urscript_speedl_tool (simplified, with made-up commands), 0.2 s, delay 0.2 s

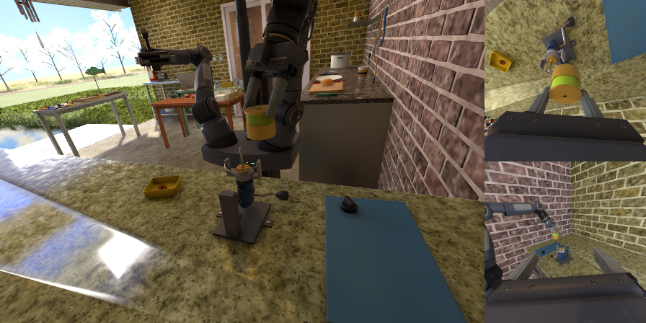R -308 -7 880, 47 9 -88, -88 -4 -48, 110. L 22 109 448, -38 87 -31, 62 0 -78, 59. Base. Camera 385, -5 45 89, 99 11 0

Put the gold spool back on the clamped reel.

right: speedl(in_tool([0.000, 0.000, 0.000, 0.00, 0.00, 0.00]), a=5)
right: rq_move(0)
left: speedl(in_tool([0.019, -0.038, 0.078, 0.00, 0.02, 0.06]), a=5)
left: rq_move(141)
set_base([0.000, 0.000, 0.00])
